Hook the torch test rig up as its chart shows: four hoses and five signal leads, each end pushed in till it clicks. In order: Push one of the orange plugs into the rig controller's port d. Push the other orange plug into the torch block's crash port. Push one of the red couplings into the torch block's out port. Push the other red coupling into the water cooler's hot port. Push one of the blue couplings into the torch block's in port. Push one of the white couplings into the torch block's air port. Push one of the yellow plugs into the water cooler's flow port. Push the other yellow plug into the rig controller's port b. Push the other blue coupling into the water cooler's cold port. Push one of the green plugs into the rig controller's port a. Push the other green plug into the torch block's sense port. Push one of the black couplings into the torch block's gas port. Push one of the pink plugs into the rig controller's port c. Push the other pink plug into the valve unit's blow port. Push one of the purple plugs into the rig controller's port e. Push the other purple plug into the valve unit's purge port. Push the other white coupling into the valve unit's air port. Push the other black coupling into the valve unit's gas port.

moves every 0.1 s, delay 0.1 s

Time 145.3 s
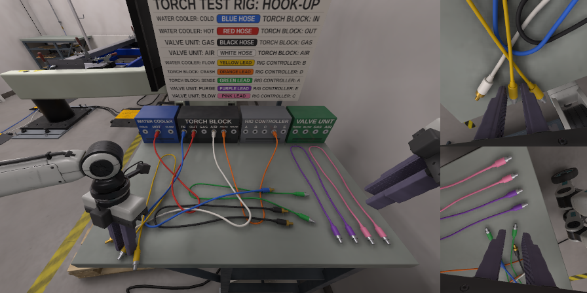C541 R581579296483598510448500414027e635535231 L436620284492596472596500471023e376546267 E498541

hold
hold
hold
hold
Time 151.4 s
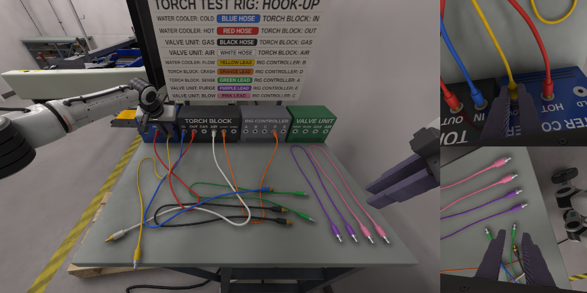C541 R581579296483598511448500414027e635535232 L443605391500589545400500500014e411539294 E498541

L500501511
L500502513
L500502515
L500503502500500500500
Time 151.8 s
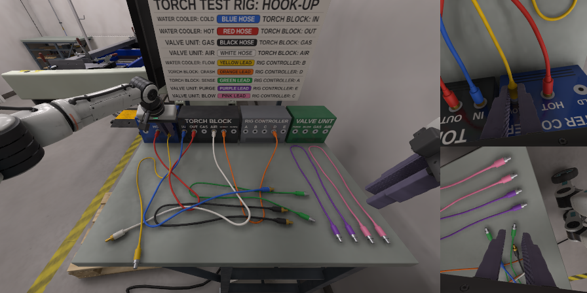C541 R581578296483598511448501414027e635535232 L443605392500590544400500500014e413540295 E498541

L500502502502500500500
L500502503
hold
hold
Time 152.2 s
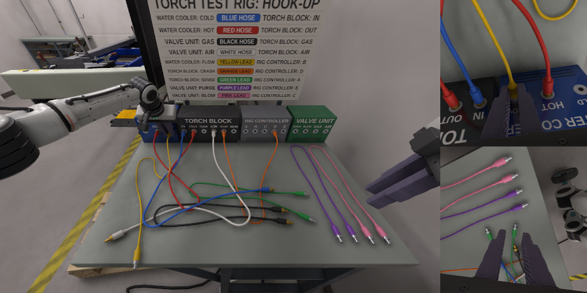C541 R581579296483598511448500414027e635535232 L443605391500590544400500500014e412539294 E498541

hold
L500502502502501500500
L500502500
hold
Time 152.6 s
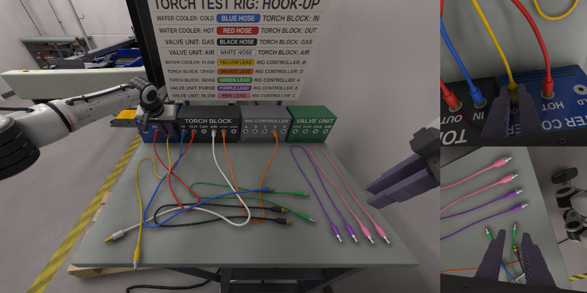C541 R581579296483598510448500414027e635535231 L443605391500589545400500500014e411539293 E498541

hold
hold
hold
hold
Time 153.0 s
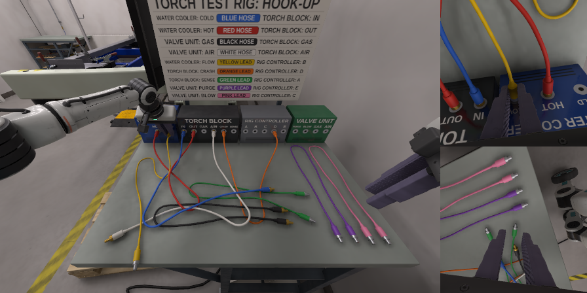C541 R581579296483598510448500414027e635535231 L443605391500589546400500500014e410539293 E498541

hold
L500501499
hold
hold
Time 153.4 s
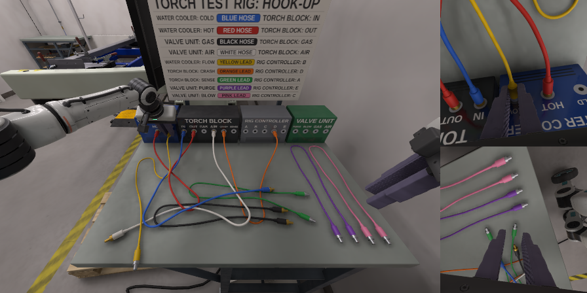C541 R581579296483598510448500414027e635535231 L443605391500589546400500500014e410539293 E498541

hold
hold
hold
hold
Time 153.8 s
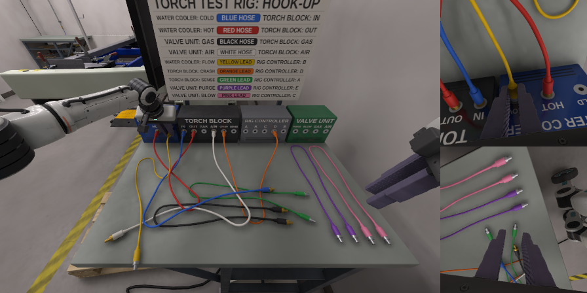C541 R581579296483598510448500414027e635535231 L443605391500589546400500500014e410539292 E498541

hold
hold
hold
hold
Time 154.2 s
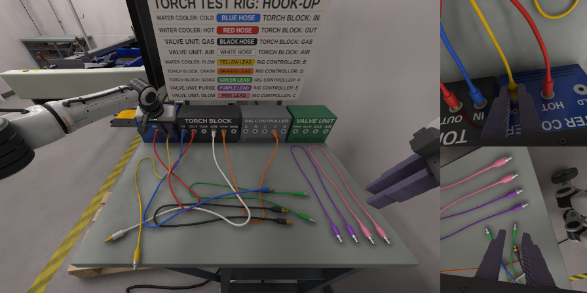C541 R581579296483598510448500414027e635535231 L443605391500589546400500500014e410539292 E498541

hold
L500501499500500500513
hold
hold
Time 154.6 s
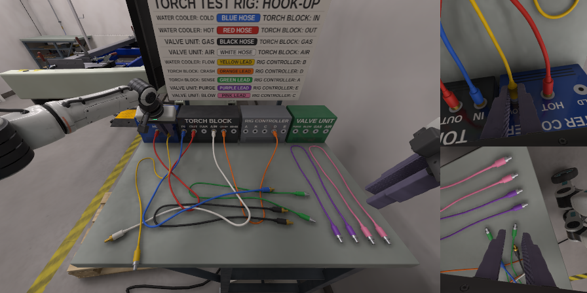C541 R581579296483598510448500414027e635535231 L443605391500588547400500500014e409539292 E498541

hold
hold
hold
L500496499
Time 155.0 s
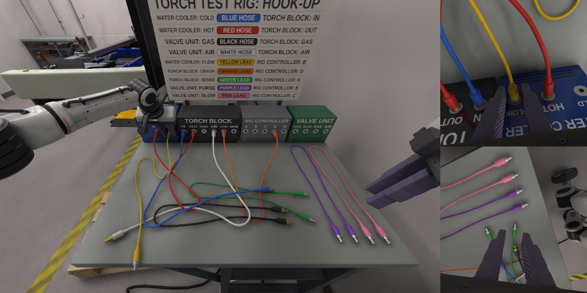C541 R581579296483598510448500414027e635535231 L443605391500589546400500500027e409539292 E498541

L500482491
L500471480500504500500
L500474465499519500500
L500485452498535500500e450494469
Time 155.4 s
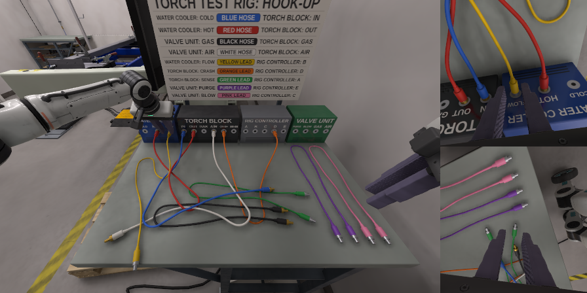C541 R581579296483598510448500414027e635535231 L443596382505589546401500512027e399535288 E498541

L500495446498545500500
L502500444498550500500
L503503443498551500500
L502503444499551500500
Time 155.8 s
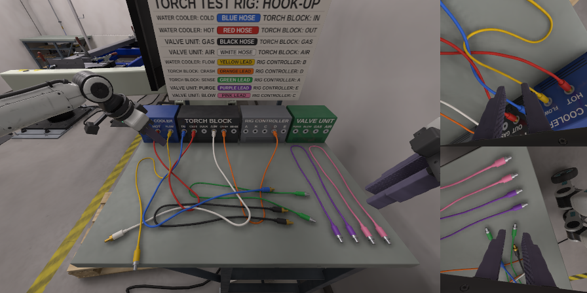C541 R581579296483598510448500414027e635535231 L443594361530589533426500567027e385536277 E498541

L502503444499551501500e487505486
L502503443499551501500e493503492
L502503443499551501500e497501497
L502503443499551501500
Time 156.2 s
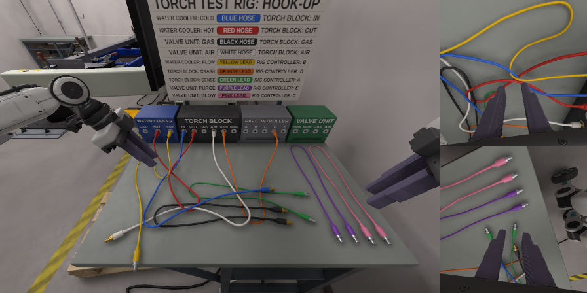C541 R581579296483598510448500414027e635535231 L444596337543590504492499600027e378539270 E498541

L502503442499551501500
L502506439499550501500
L502510436499548501500
L502515434500545501500e496503495
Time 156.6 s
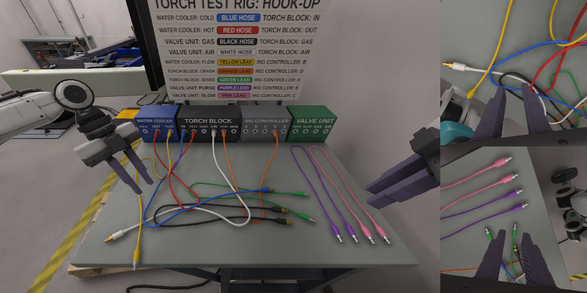C541 R581579296483598510448500414027e635535231 L445598308530591472568500573027e377541269 E498541

L501518434500541501500
L501519437499535501500
L501517449499527500500
L501512465499519500500
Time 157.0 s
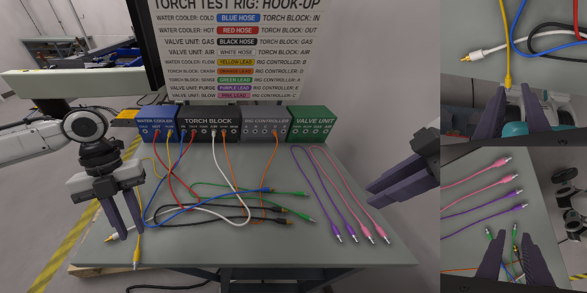C541 R581579296483598510448500414027e635535231 L445605284513592462594501533027e376543267 E498541

L501506482499510500500
L501502494
hold
hold
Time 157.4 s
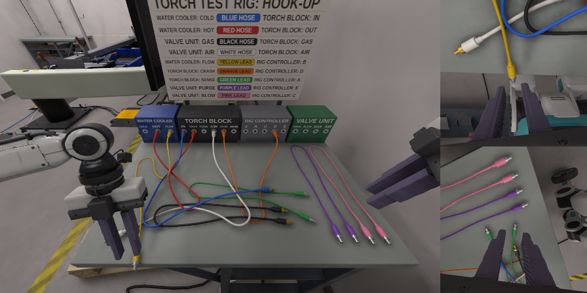C541 R581579296483598510448500414027e635535231 L445607278508591460598501521027e375545266 E498541

L500516501502499500500
L500531502503499500500e499508497
L499531501502500500500
L499522501
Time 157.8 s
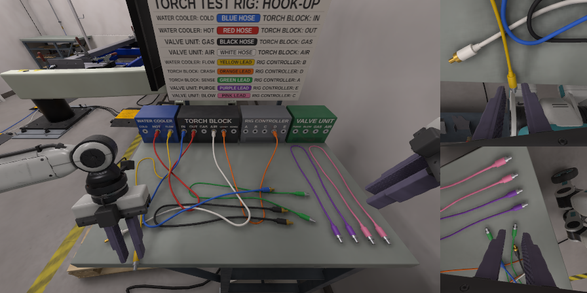C541 R581579296483598510448500414027e635535231 L445617278508592462598500522027e375548266 E498541

L500511500
hold
L500500500
L500500501501500500473
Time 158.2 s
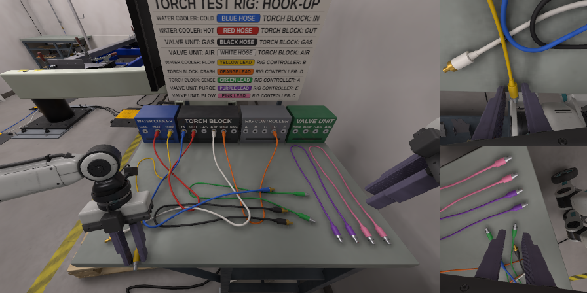C541 R581579296483598510448500414027e635535231 L445620278508592463598500522027e375549265 E498541

hold
hold
hold
hold
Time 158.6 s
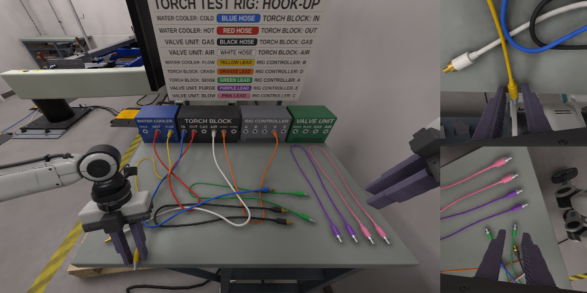C541 R581579296483598510448500414027e635535231 L445620278508593464598500521020e375549265 E498541

hold
hold
hold
L499485504
L499469510499497500500
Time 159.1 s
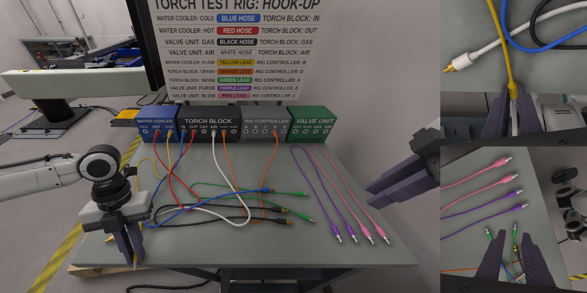C541 R581579296483598510448500414027e635535231 L445618279508593464598500522014e375548265 E498541

L505464519499486500500
L512468527499473500500
L516477534499464499500e501491502
L518486538500460499500e500491501
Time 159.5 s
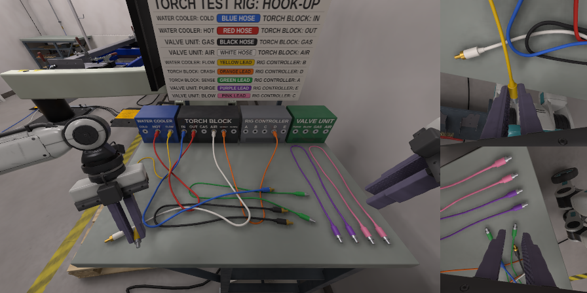C541 R581579296483598510448500414027e635535231 L448605288518592466588500548014e375544266 E498541

L519490540500459499500
L519490540500458499500
L518490540500458499500
L518490540500458499500
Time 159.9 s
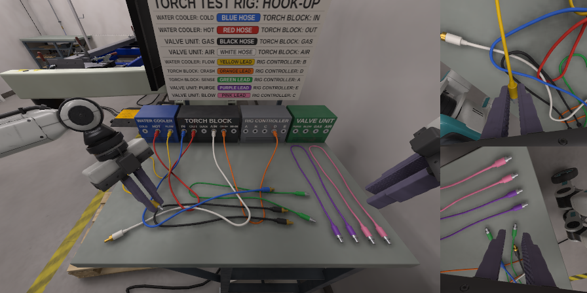C541 R581578296483598510448500414027e635535231 L456600305535592483543500590014e376542267 E498541

L518490539500459499500
L518490537501461499500e506492508
L514492530501467499500e507491508
L510494521500476499500
